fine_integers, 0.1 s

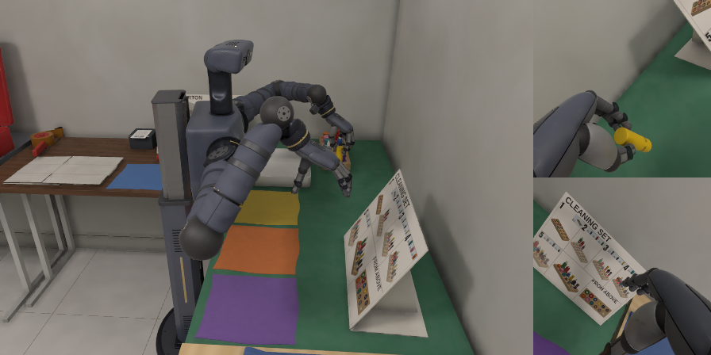R 299 -419 356, 0 0 -100, 100 0 0, 96, tips 15 -12 123, 21 106 124, 4 106 125, -13 107 122, -28 104 102. L 474 155 212, 0 0 -100, -92 39 0, 19, tips 15 -28 124, 23 -61 125, 6 -62 125, -10 -43 56, -22 -42 51. Base. Camera 133 -1320 842, 4 89 -45, 100 -5 -1
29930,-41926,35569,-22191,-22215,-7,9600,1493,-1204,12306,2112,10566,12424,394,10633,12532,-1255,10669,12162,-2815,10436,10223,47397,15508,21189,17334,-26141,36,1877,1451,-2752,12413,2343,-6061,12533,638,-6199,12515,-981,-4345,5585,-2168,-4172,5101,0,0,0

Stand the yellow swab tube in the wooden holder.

29921,-41908,35581,-22198,-22220,1,9600,1492,-1200,12307,2113,10562,12425,393,10631,12533,-1256,10666,12164,-2815,10434,10224,49172,20329,21678,18507,-25427,-7,323,1552,-3525,12244,2269,-5653,12409,552,-5814,12394,-991,-4366,5550,-2115,-4132,5146,0,0,1
